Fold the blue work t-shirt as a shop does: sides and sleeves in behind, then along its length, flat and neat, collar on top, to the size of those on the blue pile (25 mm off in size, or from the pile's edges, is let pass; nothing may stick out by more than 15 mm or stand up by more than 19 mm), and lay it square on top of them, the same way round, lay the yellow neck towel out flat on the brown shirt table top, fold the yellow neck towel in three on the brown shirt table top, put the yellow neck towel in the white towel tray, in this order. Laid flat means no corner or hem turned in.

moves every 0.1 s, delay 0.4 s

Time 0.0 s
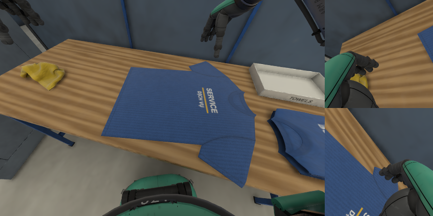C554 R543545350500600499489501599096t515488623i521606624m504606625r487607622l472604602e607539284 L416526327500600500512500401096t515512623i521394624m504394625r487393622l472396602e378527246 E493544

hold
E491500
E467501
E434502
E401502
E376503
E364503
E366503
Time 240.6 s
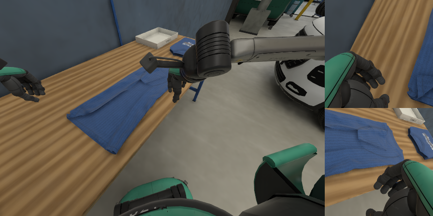C552 R510571317500600500487500599036t515521624i521572626m504572625r487573622l472575609e597514296 L393574318500600500522500402019t516468623i521435625m504434625r487433622l472431609e379557217 E485542

R466512477500507500500 L506508508500497501500
R466512477500507500500 L507508508
R466512478500507500500 L507509508501498500500
R466513478500507500500e446500501 L506509508500497500500
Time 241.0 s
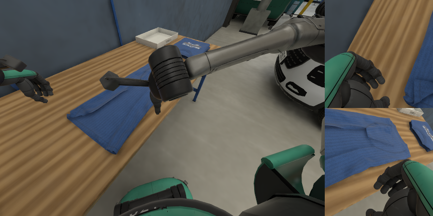C552 R496576308500600500499500600036t515521624i521572626m504572625r487573622l472575609e574511307 L395578321500600500525500403023t515472624i521434625m504433625r487433622l472431609e380560221 E485542

R466512477499508500500e446493494 L506509508500497500500
R466512477499508500500e446495489 L506508509500498500500
R467512477500507500500e453507491 L506509508500498500500
R470511480500506501500e460522493 L505507508501497500500
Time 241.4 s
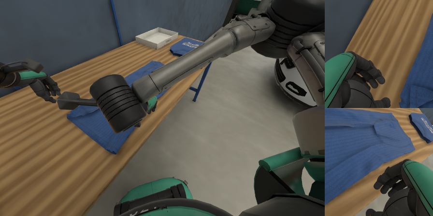C552 R481581298500600500509500600036t515521624i521572626m504572625r487573622l472575609e549512309 L398582325500600500529500404024t515473624i521434626m504433625r487433622l472431609e382563225 E485542

R473510482500506501500e467533495 L505507507
R479508486500505500500e474532495 L504505505500499500500
R485505490500503500500e483519495 L503502504500499500500
R493503495 L502502502500499500500
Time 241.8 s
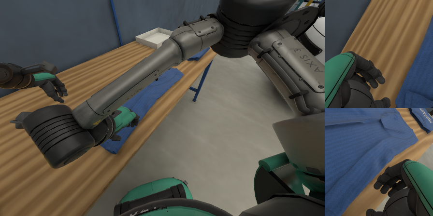C552 R467587289501600500520500598036t515521624i521572626m504572625r487573622l472575609e529515306 L400586329500600500533500405024t515473624i521434626m504433625r487433622l472431609e385566229 E485542

R498500498
R500500500500500501500
hold
Lt500497500i500504500m500502500r500503500l500503500
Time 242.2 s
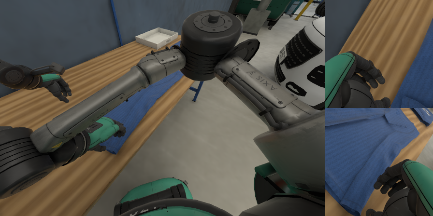C552 R458590283501600500527500596036t515521624i521572626m504572625r487573622l472575609e521524304 L402588331500600500535500406024t515473624i521434626m504433625r487433622l472431609e386567231 E485542

R500501500e499505500 L501502500500502500500t500494500i500506500m500505500r500505500l500505500
R499503500500501500500e500510501 L503504502499505500500r500505500l500505500
R498506501499502500500e499513501 L505506504499507500500m500505500r500504500
R498508502e500514501 L506506505499509500500t501493498i500505498m500501499
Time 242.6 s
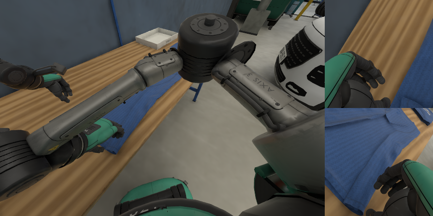C552 R458590283500600500527500596036t515521624i521572626m504572625r487573622l472575609e521524304 L402588331500600500535500406024t515473624i521434626m504433625r487433622l472431609e386567231 E485542

R497510502499502500500e499515500 L506509505498511500500t500499500i500500499m500501500
R496510502499502501500e499514500 L507509507498512499500i500499500
R497511501499502501500e499515500 L508511507498513499500
R497511502499502500500e499515499 L508510506498513500500
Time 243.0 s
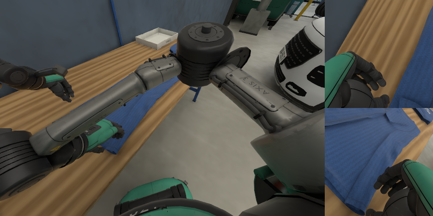C552 R457592283500600499528501596036t515521624i521572626m504572625r487573622l472575609e520529304 L403590332500600499527499404013t515467624i521440626m504439625r487439622l472437609e386567231 E485542

R497509502499502500500e498510498 L507508506498512500500
R498509501e499507499 L506508505498510500500
R498507501500501501500e499508499 L505507504499508500500
R498504501e500509499 L504504503500506500500
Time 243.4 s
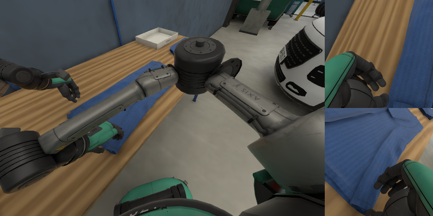C552 R456596284499600498531502595036t515521624i521572626m504572625r487573622l472575609e520535304 L406594335500600496509496401012t515466624i521440625m504439625r487439622l472437609e388568234 E485542

R499502500500501500500 L502502501
hold
hold
hold
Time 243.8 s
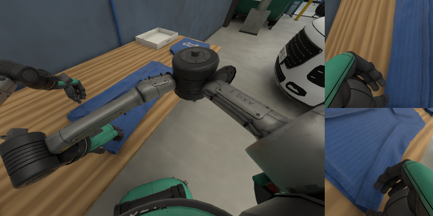C552 R455600285499600497533503594036t515521624i521572626m504572625r487573622l472575609e520539303 L409598337499600493495493400012t515466624i521439625m504439625r487439622l472437609e389569236 E485542

R500509500e502512500 L500509500
R500518500e503523498 L500518500
R501522500e504527497 L501523500
R501519501e504523497 L500520500
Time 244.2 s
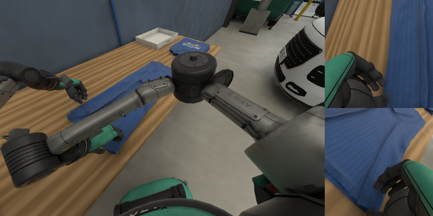C552 R455600285499600497533503594036t515521624i521572626m504572625r487573622l472575609e520539303 L409598337499600493494493400012t515466624i521439625m504439625r487439622l472437609e389569236 E485542

R501512500e502515498 L500513499
R500504500
hold
Ri501501500 Lm500501500
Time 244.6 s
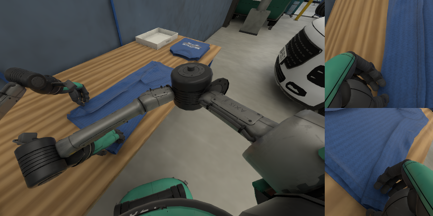C552 R455608285499600497533503594036t515521624i521572626m504572625r487573622l472575609e521549302 L409606337499600493494493400012t515466624i521439625m504439625r487439622l472437609e390571235 E485542

Rr501500499
Rm500502501 L500501500
Ri500502500 Lt500503500i500497500m500497500r500497500l500497500
Rr500501500 L500501499t500509500i500491500m500490500r500491500l500492500
L500501497501500499500t500514500i500483500m500483500r500487500l500489500
Rm501503501 L500501496t500517500i501476500m500477500r501488500l500487500
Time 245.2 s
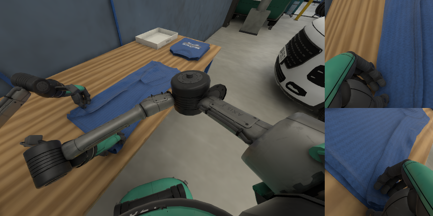C552 R455609285499600498534502594035t515521624i521571625m504571625r488572621l472575609e521550302 L409607337499600494494494400012t515466624i521440625m504440625r487439622l472437609e390571235 E485542

L499501497501500500500t500519500i501471499m501473499r500484500l500482500
Ri501502501r500500501 L499501497t500519500i500469497m501472497r500481500l500482499
L499501497501500500500t500519500i500469495m501472496r500479500l501485497
Rr499500501 L499501497t500518500i500472493m500473495r500481500l501487495
Rm500503501 L500500498t500516498i500482494m500487500r500484499l500487494
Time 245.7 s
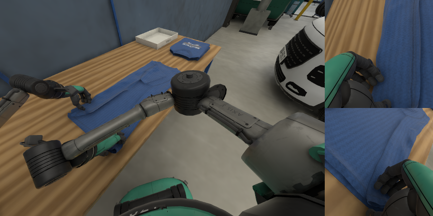C552 R455609285499600498533502594036t515521624i521572625m504572625r488573621l472575609e521550302 L409607336500600495494495400045t515481625i521422625m504420625r488426622l472423610e389572233 E485542

L500500497t500511498i500501501m499502503
Rm499503501 L500500497501500500500i500512506m499510505
L499500497t500502500i500512506
L499500497
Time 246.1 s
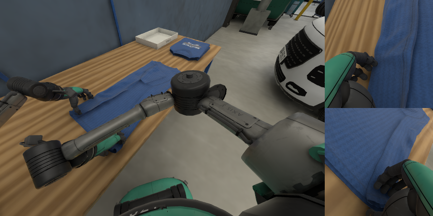C552 R455609285499600498534502594036t515521624i521572625m505572625r487573622l472575609e521550302 L409608334500600496494496400096t515505625i521383619m505385621r487400622l473403606e388571231 E485542

Rr500500499 L500500497
Ri500502500r501500499 L500500497i500501500
L499500497
Ri500502501m500503502 L499500497
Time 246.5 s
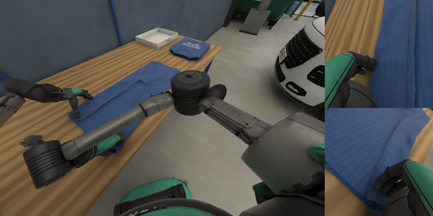C552 R455609285499600498534502594036t515521624i521572625m504572625r487573622l472575609e521550302 L408608333500600497494497400096t515513623i521393624m504393625r487394621l472396603e388571229 E485542

Ri500502501 L500500497i500497499
L500501496500500500500
L500501496i500496498
Rm500503501 L499500497i500497499
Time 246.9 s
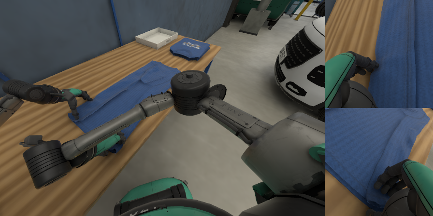C552 R455609285499600498533502594036t515521624i521572625m504572625r488573621l472575609e521550302 L408607332500600497494497400096t515512623i521397625m504393625r487394621l472396603e387571227 E485542

L499500497
L500500497500500500500
L500500497
L500501497
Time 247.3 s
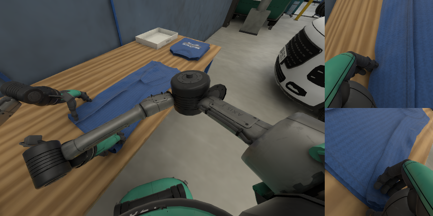C552 R455609285499600498533502594036t515521624i521572626m504572626r488573621l472575609e521550302 L408608330500600498494498400096t515512623i521395624m504393625r487394621l472396603e386570226 E485542

L500501497i500501501
Ri500502500 L499500497
L499500497i500502501
L500500497501500500500i500502501
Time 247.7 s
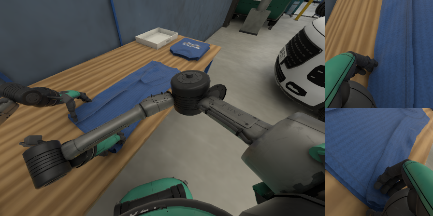C552 R455609285499600498533502594036t515521624i521572626m504572626r488573621l472575609e521550302 L408607329500600498494498400096t515512623i521392624m504393625r487394621l472396603e386570224 E485542

L500500497
L500500497
Rm501504501 L499500497
L499500497
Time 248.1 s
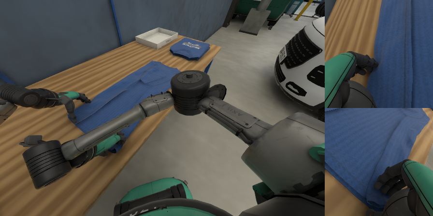C552 R455609285499600498533502594036t515521624i521572625m504572625r488573621l472575609e521550302 L408608327500600498494498400096t515512623i521393624m504393625r487394621l472396603e385570223 E485542

hold
hold
hold
Rm500503501
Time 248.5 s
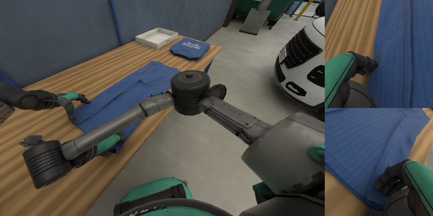C552 R455609285499600498533502594036t515521624i521572625m504572625r488573621l472575609e521550302 L408607326499600499494499400096t515512623i521394624m504393625r487394621l472396603e385569221 E485542

hold
L500501500
hold
Ri501502500
hold
Rm499503501
Rt500503500i500499500m500499500r500498500l500497500
R500503501t500505500i500496500m500496500r500496500l500494500 L500498500
R501503502m500496500 L500494500
R501503502500500500500t500504500i500496500m500496500r500496500l500495500 L500490501
R501503501t500504500i500497501m500496501r500496501l500495500 L500488501
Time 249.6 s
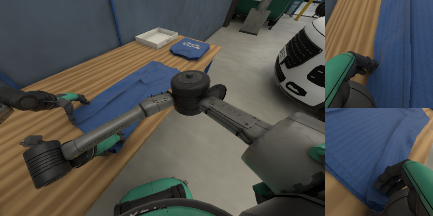C552 R455609285499600498533502594036t515521624i521572625m504572625r488573621l472574609e521550302 L408608326499600499494499400096t515512623i521394624m504393625r487394621l472396603e385569221 E485542

R500503501t500504500i500497501m500496501r500496501l500495500 L500487500i500499500
R501503501500500500500t499504500i500497501m500496501r500496500l501495500e502506499 L499487500
R501503502t499504500i500495500m500495500r500494500l501495500e502507499 L498487502
R501503502501499499500t500504500i500495500m500495500r500494500l500495500 L497488503
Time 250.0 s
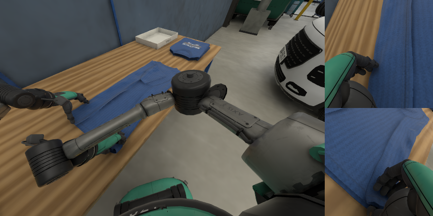C552 R455609286499600499534502594025t516527624i521567625m504567625r488568621l472567609e521550302 L408604326500600499494499400096t515512623i521395624m504393625r487394621l472396603e384568221 E485542

R501504502t500505500i500494500m500495500l500495500 L496489505
R501503501501500499500t500505500i500495500m500496500r500494500l500495500 L494489507
R501503501502500499500t500505500i500495500m500496500r500494500l500495500 L492489509
R500504501503500499500t500505500i500494500m500496500r500494500l500495500 L491491510501500499500
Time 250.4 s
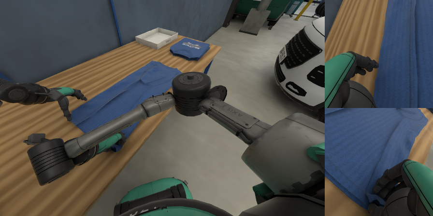C552 R456609287500600500534500594015t515531624i521562625m504561625r488561622l473561609e521551302 L408599326499600499494499400096t515512623i521395625m504393625r487394621l472396603e384567223 E485542

R500503501504500499500t500506500i500494500m500496501r500494500l500495500e494493498 L489491511
R500503500504500499500t500507500i500494500m500496501r500494499l500495500e493490498 L488492512
R500504500503500499500t500508499i500493499m500495500r500494499l500496500 L489493512
Rt500504499i500493498m500494500 L490496512
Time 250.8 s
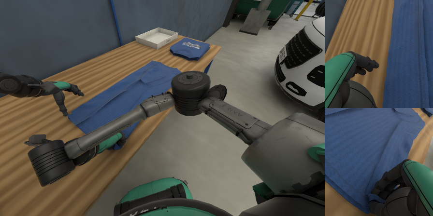C552 R456609288502600504534496594006t515535625i521556626m504556625r488555622l472555609e521551302 L405594330500600499494499400096t515512623i521396625m504393625r487394621l472396603e384566226 E485542

R501504501m500494499 L491497510
Rt501514496i499492497m500497498 L493498508
Rt503531488i498485494m501494496 L496499504
Rt506545477i497477489m501490494
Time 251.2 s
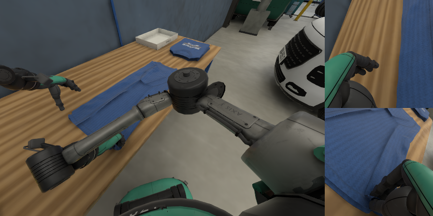C551 R456609289502600509534491594001t515537626i521552626m504552626r488548621l472550609e519548302 L400592335501600499494499400096t515512623i521396625m504393625r487394621l472396603e385566231 E485542

Rt507547473i497474487m501488493
hold
hold
hold
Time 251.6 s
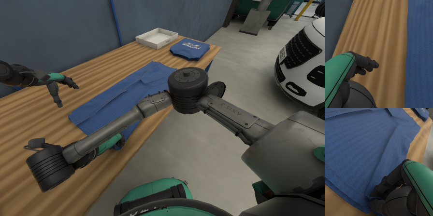C551 R456609289502600508534491594000t515537626i521551626m504552626r488547621l472549609e519548302 L398591337501600500494500400096t515512623i521396625m504393625r487394621l472396603e386566233 E485542

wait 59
R500502500499500500500
R499500500498500500500
R498497501496500501500
R497494501495500502500
R496492501496500502500
R496493502497500501500t506546473
